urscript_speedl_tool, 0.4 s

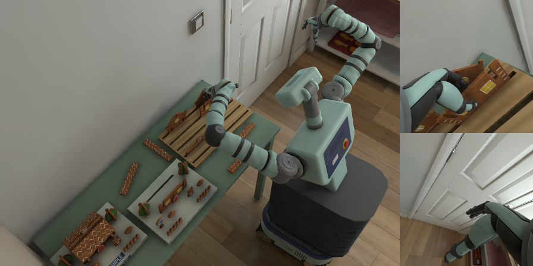R 466 1353 1448, 0 100 0, -41 0 91, 81, tips 13 -10 103, 18 89 104, 3 90 105. L -1 1574 1242, 0 100 0, 74 0 -68, 20, tips 12 -23 105, 18 -56 106, 4 -55 105. Base. Camera 1647, -3 83 55, 100 4 0

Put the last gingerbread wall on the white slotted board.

speedl(in_tool([0.000, 0.000, 0.000, 0.00, 0.00, 0.00]), a=5) # right
rq_move(0) # right
set_thumb([0.000, 0.000, 0.000]) # right
set_index([0.000, 0.000, 0.000]) # right
set_middle([0.000, 0.000, 0.000]) # right
speedl(in_tool([0.000, 0.000, 0.000, 0.00, 0.00, 0.00]), a=5) # left
rq_move(242) # left
set_thumb([0.000, -0.017, 0.000]) # left
set_index([0.000, 0.020, 0.000]) # left
set_middle([-0.001, 0.017, 0.000]) # left
set_base([0.000, 0.000, 0.000])
